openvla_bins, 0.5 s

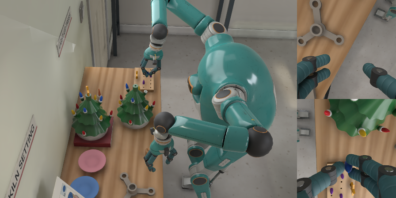R 0 -128 1676, -21 73 65, -97 -9 -22, 2, tips 0 -11 145, 12 7 147, -12 10 146. L 44 245 1297, -4 71 70, 92 -26 31, 48, tips 0 33 146, 12 -32 147, -12 -32 147. Base. Camera 1282, 4 -71 -70

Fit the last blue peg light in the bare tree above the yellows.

134 152 57 124 120 137 0 128 128 128 128 128 128 128 128 128 128 128 128 128 128 128 96 128 128 128 128 128 128 128 128 128 128 128 128
